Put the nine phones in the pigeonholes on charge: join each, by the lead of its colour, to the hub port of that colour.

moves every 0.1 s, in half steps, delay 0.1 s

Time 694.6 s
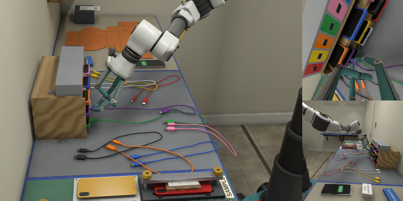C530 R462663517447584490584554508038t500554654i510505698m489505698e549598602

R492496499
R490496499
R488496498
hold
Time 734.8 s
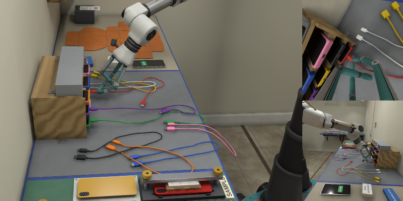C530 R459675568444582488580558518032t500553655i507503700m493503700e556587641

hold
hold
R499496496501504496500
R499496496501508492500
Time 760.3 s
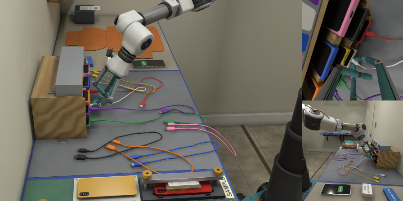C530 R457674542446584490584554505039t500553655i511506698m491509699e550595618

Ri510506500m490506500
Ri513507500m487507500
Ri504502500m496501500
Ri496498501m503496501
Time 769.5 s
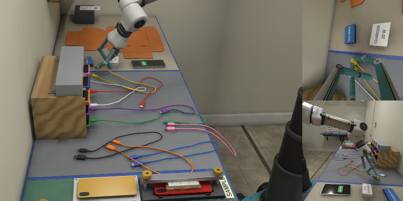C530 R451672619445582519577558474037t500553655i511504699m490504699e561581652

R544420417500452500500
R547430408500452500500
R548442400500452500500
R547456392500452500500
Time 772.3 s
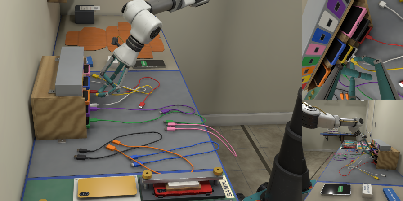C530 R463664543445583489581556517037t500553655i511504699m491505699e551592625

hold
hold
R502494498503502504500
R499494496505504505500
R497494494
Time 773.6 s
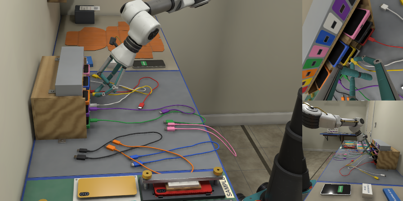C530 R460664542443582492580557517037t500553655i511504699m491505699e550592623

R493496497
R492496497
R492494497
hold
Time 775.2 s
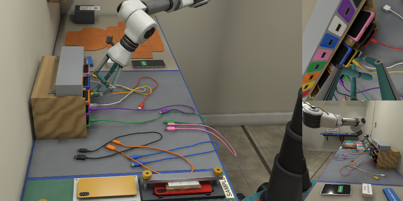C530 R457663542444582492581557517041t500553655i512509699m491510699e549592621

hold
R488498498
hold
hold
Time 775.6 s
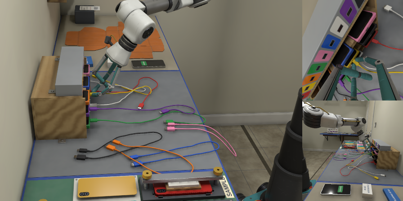C530 R456663541444582492581557517042t500553655i511510699m491511699e549592620

hold
Ri504502500m493504500
Ri506503500m490506500
Ri507503500m488507500
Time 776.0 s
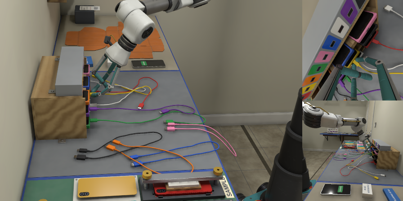C530 R455663541444582492580557517045t500553655i513511699m488513699e549592620

Ri503500500m496502500
Ri499497500m504497500
Ri497497500m507496500
Ri495497500m505497500
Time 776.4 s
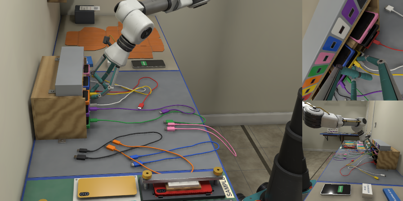C530 R455663541443582492580557516050t500553655i516512699m484514699e549592620

Ri493496500
Ri492495500m501499500
Ri493495499
Ri496494498
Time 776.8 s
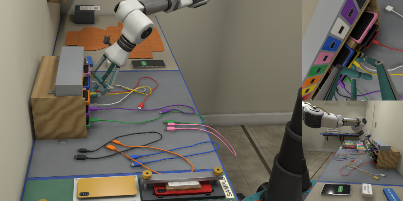C530 R455663542443582492580557516045t500553655i511512700m487513699e549592620

Ri499494497
Ri502494497m501500500
Ri504495497
R502494498i506495498
R506492499i506497501
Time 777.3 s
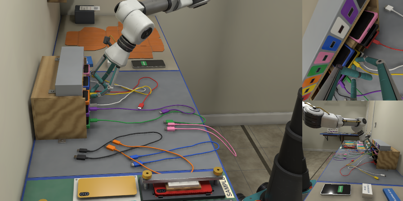C530 R455663541444582492580557516045t500553655i513510697m487512699e549592620

R512490500i505498503
R525484502i501499504
R541476504i496500504
R571466500500504500500i495502501m499499500
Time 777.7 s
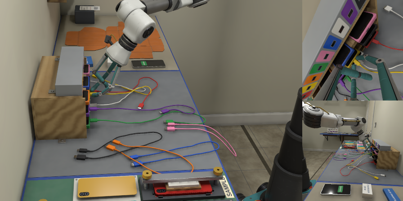C530 R457662541443582492580557516047t500553655i518509701m487512699e549592621

R598458490500508500500i498500499m498498501
R616468465500518500500i501499498m498497501
R624484437500526500500m499498500
R622500411500536500500i501500499
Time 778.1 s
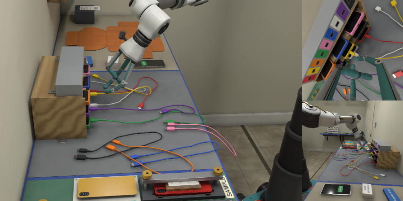C530 R470657540443582494581557512046t500553655i515509700m485510700e550591625

R618510398498540500500e491534394
R616516392498542500500e480514378
R615516390498544500500e473492369
R613520390498544500500e473478356
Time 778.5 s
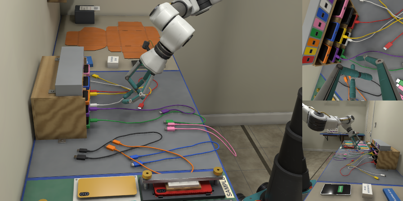C530 R487659525443582505582557495046t500553655i515509699m485509699e549597612

R603522390500544502500e478470348
R569530391500542502500e487466342
R531538396500538502500e495462343
R491540412498530500500e503464366
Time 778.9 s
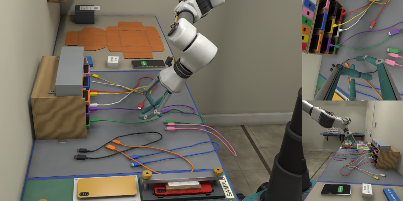C530 R501664507445581518578558475046t500553655i515509699m485509699e545592583

R466536432498522500500e504464392
R457530452498514500500e504466419
R459522466498510500500e503468437
R468516476e501472453
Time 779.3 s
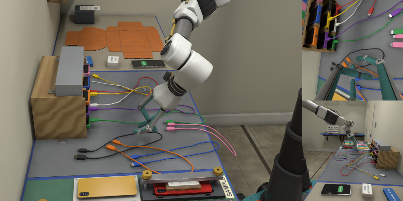C530 R496669499447582524575558467046t500553655i515509699m485509699e546587568

R477510483e501478465
R486506490e499482476
R493502493e498484484
R497500496500500500500
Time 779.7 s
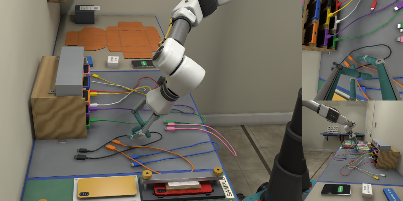C530 R493671497447582524574558466046t500553655i515509699m485509699e546584564

R500498498
hold
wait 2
R492504499
R480510501
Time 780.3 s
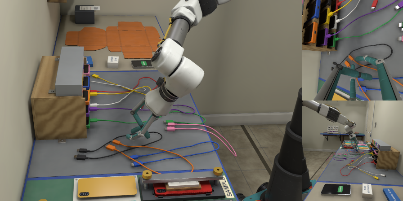C530 R492671496448582524574558466046t500553655i515509699m485509699e545583563

R464520503
R452526503
R452530503
R460532502
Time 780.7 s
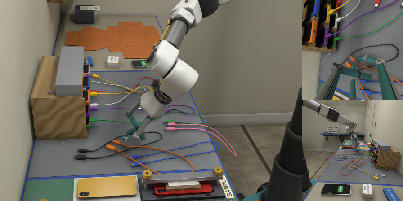C530 R488674497448582524574558466046t500553655i515509699m485509699e546583561

R476530503
R489524506e508504487
R499518506e503498493
R503512506e499496496
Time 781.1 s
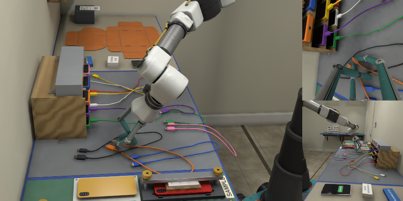C530 R483679498448582524574558466046t500553655i515509699m485509699e548584558

R505510505e499498496
R505510503
R502510502
R502512502m499500501
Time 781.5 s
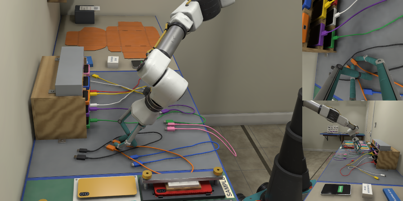C530 R483681498447582524574558466045t500553655i515508699m485509699e548584558

R502512502
R500512502i500503502m498502502
Ri499506503m497505503
Ri499509503m496508504
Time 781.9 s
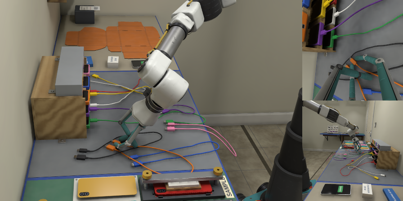C530 R483682498447582524574558466044t500553655i516506699m486506699e548584557

Ri498513502m495511503
hold
hold
hold
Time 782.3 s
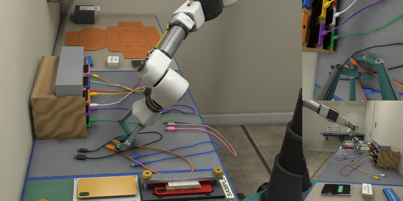C530 R483681498447582524574558466045t500553655i515508700m485508700e548584557

Ri488494498m512494498
Ri478488491m522488491
R501514504i480490492
Ri485499495m515499495
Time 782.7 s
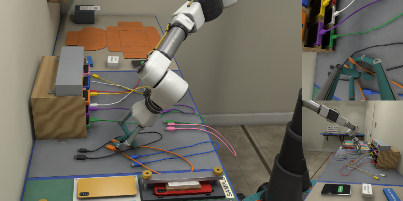C530 R483683498448582524574558466036t500553655i510499697m490499697e549585557

hold
hold
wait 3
R502494502
R504488501
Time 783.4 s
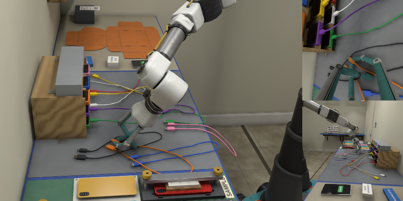C530 R483683498447582524574558466036t500553655i510499697m490500697e549585557

R504476501
R506464501500498500500
R507448507500494500500
R509436517500488500500
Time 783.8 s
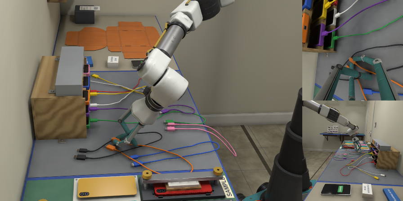C530 R483680498447582524574558466036t500553655i510502698m490502698e548584558

R509424533500480500500
R509414547500474500500
R507410560500468500500
R506410568500464500500
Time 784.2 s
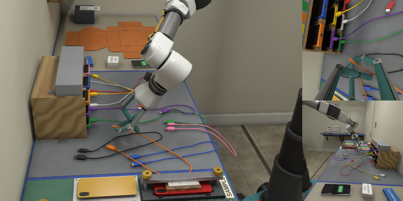C530 R484667503445582517578558475036t500553655i510502698m490502698e540577574

R501418573502460500500
R497426575502456500500
R491438576502454500500
R487448575500452500500
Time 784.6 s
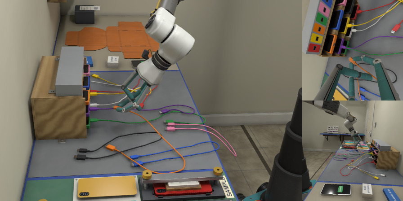C530 R483656514442581505581558493036t500553655i510502698m490502698e535569595

R478458570500452500500
R466468560500454500500
R452482533500466500500
R445496508500478498500
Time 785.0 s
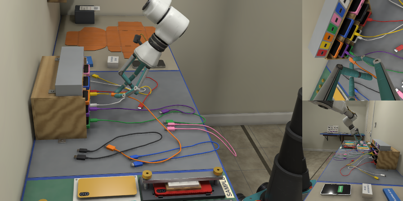C530 R479651522443581492581558511036t500553655i510502698m490502698e536565609

R445506486502492498500
R452510477502500498500
R464510475502506498500
R475508479500508498500
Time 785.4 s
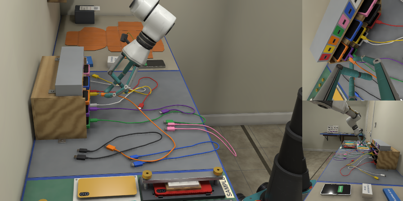C530 R471652521444582490581557515036t500553655i510502698m490502698e536565610

R484504484500508498500
R488502490
R495500493
R497498496500502500500
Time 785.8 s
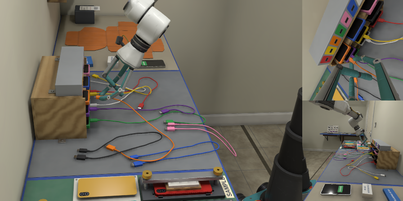C530 R468654518445583492582556512036t500553655i510502698m490502698e535566605

hold
hold
hold
R500494498497498496500
R495492497495496495500
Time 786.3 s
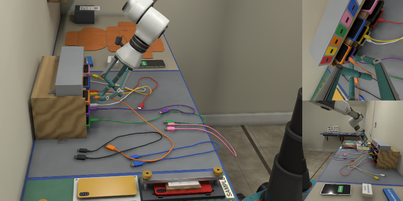C530 R467654518445583492582555512036t500553655i510502698m490502698e535566605

R492492497
R492494497
R494494499
R495496497
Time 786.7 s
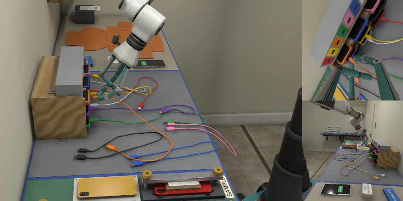C530 R466653518447584489583554512036t500553655i510502698m490502698e535566605

R496496499
R496496499e499496496
R496496499e499496496
R495496497e499496494
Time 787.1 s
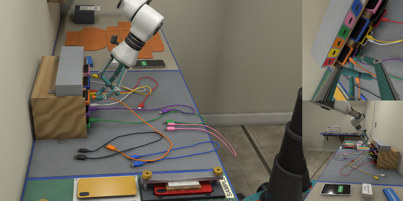C530 R465653518447584489583554512036t500553655i510502698m490502698e535566605

R495496497
R493496497
R492496497
R492496499
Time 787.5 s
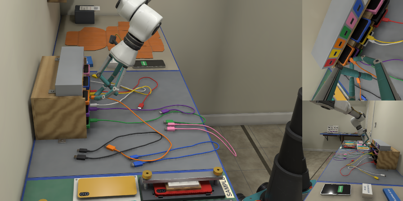C530 R464653517447584489583554512037t500553655i510503698m490503698e535565604

R494496499
hold
hold
hold
R496496499
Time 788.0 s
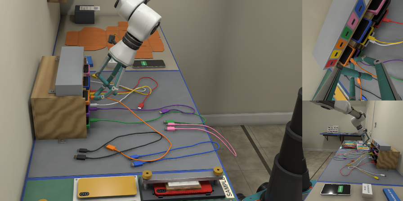C530 R463652517447584489583554512037t500553655i510505698m490505698e535565604

hold
R494496499
R492496499
R490496499
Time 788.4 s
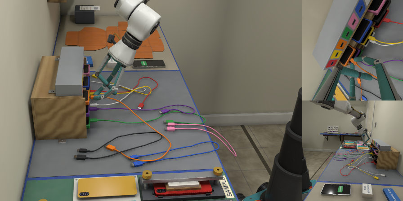C530 R463652517447584489584554512038t500553655i510506698m490505698e535565603

R490496499
R488496498
R488498498
R486498498
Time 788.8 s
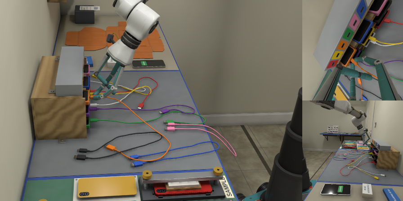C530 R462652517448585489584553512039t500553655i510507698m490507698e535565603

R486498498
hold
hold
hold
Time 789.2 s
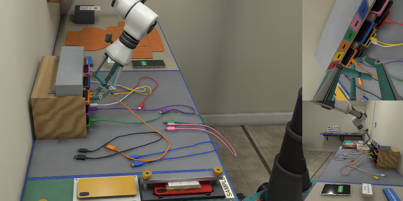C530 R461652517448585489584553512040t500553655i510508698m490508698e535565602

hold
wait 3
Ri507504500m493504500
Ri510506500m490506500
R496500499500500500500i512507500m488507500
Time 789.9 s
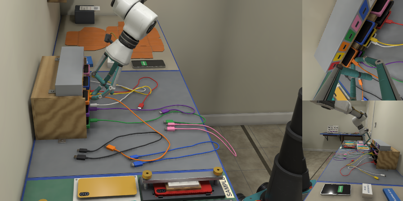C530 R460652517447584489583554512044t500553655i513510698m487509698e535565602

Ri503501500m496502500
Ri496496501m503497501
R506496499m505495501
Ri496497501m504496501
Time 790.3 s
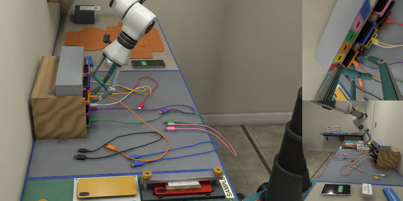C530 R459652517448584489584553512049t500553655i517511699m483511699e535565602

Ri498498500
hold
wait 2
Re505520503
Re509540507
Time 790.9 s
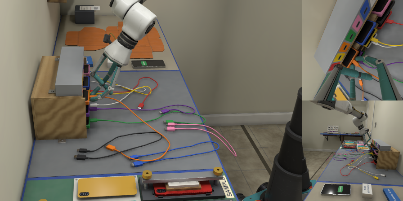C530 R459652517448584489584553512046t500553655i515509699m485509700e535565602

Re516558510
Re517562508
Re521568505
Re523568503
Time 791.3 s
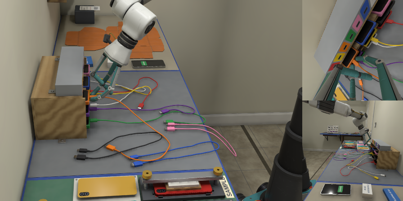C530 R460652517448585489584553512046t500553655i515509699m485509700e537573603

Re524568500
Re526568496
Re529568494
Re527560492
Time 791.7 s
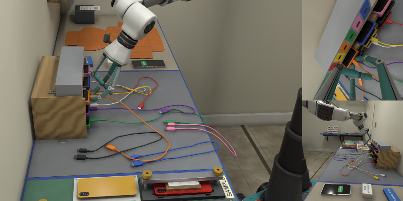C530 R460652517448585489584553512046t500553655i515509699m485509700e541584603

hold
hold
hold
hold
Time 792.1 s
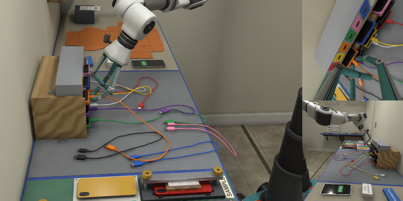C530 R460652517448585489584553512046t500553655i515509699m485509700e543588602

hold
R508494501
R512490500
R525484502
R537478507
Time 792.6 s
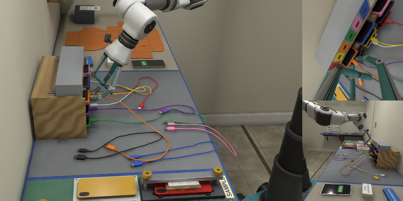C530 R460652517448584489584553512046t500553655i515509699m485509700e543589603

R565468517500494500500
R585462530500488500500
R592472549500476502500
R587488566500464502500
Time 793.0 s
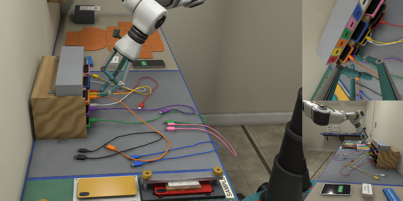C530 R471647520448584487583554516046t500553655i515509699m485509700e545588612

R574506576500456502500
R562516580500450502500
R554522581500448502500
R552524581500448502500
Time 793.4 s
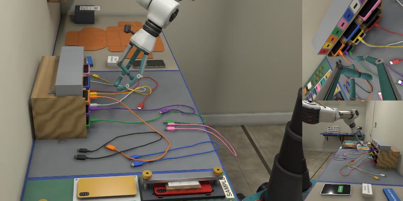C530 R480648530450584477577555533046t500553655i515509699m485509700e549587627

R550524582498448502500
R550524580498448500500
R548524580498448500500
R548524580500450502500
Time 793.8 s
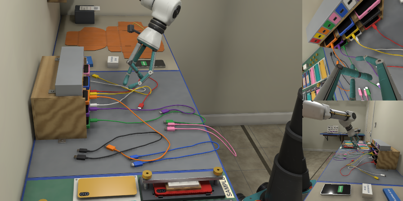C530 R488652541458583464565556552046t500553655i515509699m485509700e556581645

R546526580498450502500
R544528578498450502500
R540534579498448502500
R533540576499450504500
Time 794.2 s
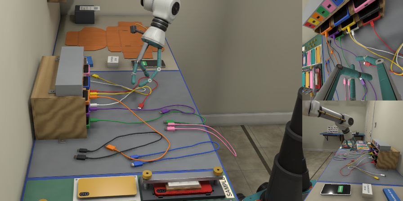C530 R496657554470583453547556568046t500553655i515509699m485509700e564572660

R522550568499454504500
R512554557499460504500
R504552544498468502500
R501546532500476502500
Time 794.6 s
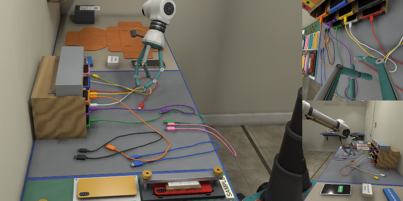C530 R499664562479582447531557576046t500553655i515509699m485509700e568570664

R499534522500482502500
R500526514500488502500
R501516508500492502500
hold
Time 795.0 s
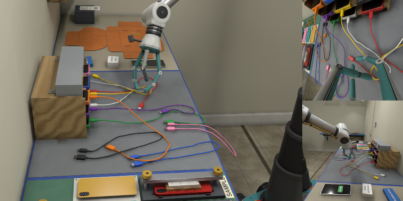C530 R499670566483582445524557578046t500553655i515509699m485509700e569573664

R502502502
hold
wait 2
R504504485500498500500
R504512473500496500500
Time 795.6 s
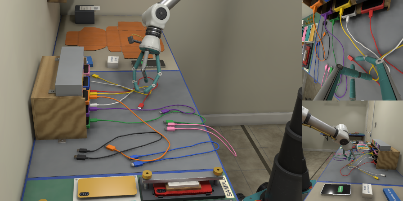C530 R499671566484582445522557579046t500553655i515509699m485509700e569574663

R505522455500494500500
R506530447500492500500
R507536450500492500500
R504538461
